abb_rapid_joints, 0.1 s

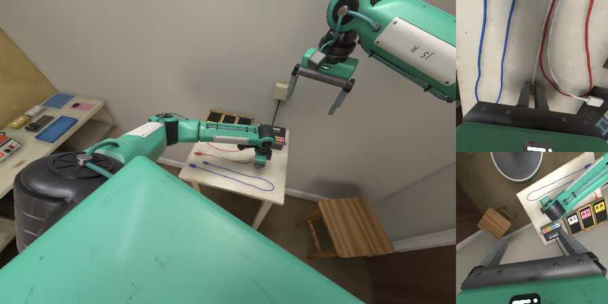R joints 98 7 -80 83 -84 102 -103, 573 67 1211, 0 0 -100, 0 100 0, 110. L joints 51 34 -75 93 58 -83 -12, 560 161 812, 0 -1 -100, 93 36 0, 11. Torso joints 728. Camera 117 42 1510, 50 33 -80, 55 -84 0
T_ROB_R: MoveAbsJ [97.5,7.3,-79.9,82.6,-84.0,101.9,-103.4], vmax, fine, tool0;
T_ROB_R: g_MoveTo 110.0;
T_ROB_L: MoveAbsJ [50.9,33.9,-75.1,92.7,57.7,-83.0,-12.4], vmax, fine, tool0;
T_ROB_L: g_MoveTo 11.0;
Set_torso [727.7];

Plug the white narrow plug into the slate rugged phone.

T_ROB_R: MoveAbsJ [97.5,7.2,-79.9,82.5,-84.0,101.9,-103.5], vmax, fine, tool0;
T_ROB_L: MoveAbsJ [50.8,34.0,-75.1,92.6,57.6,-82.6,-12.5], vmax, fine, tool0;
T_ROB_L: g_MoveTo 0.0;
